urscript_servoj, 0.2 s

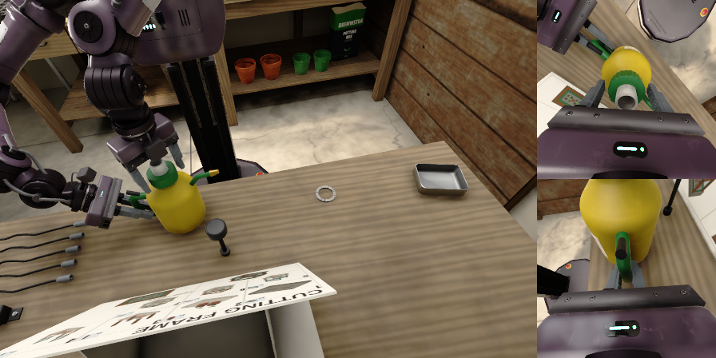R joints 32 54 -46 95 -60 17 -154, 458 -129 824, 3 79 -61, 100 -4 0, 16. L joints 127 -7 -130 92 -43 36 -132, 461 -53 941, 0 0 -100, -62 79 0, 76. Torso joints 699. Base. Camera 891 125 1375, -64 7 -76, 18 98 -6
servoj([0.5617, 0.9484, -0.8113, 1.6584, -1.0552, 0.2887, -2.6904]) # right
rq_move(219) # right
servoj([2.2234, -0.1214, -2.2776, 1.6010, -0.7551, 0.6223, -2.2990]) # left
rq_move(78) # left
set_torso([0.699])
set_base([0.000, 0.000, 0.0000])

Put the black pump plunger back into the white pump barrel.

servoj([0.5591, 0.9494, -0.8098, 1.6581, -1.0526, 0.2917, -2.6925]) # right
rq_move(255) # right
servoj([2.2258, -0.1218, -2.2741, 1.5973, -0.7590, 0.6287, -2.2942]) # left
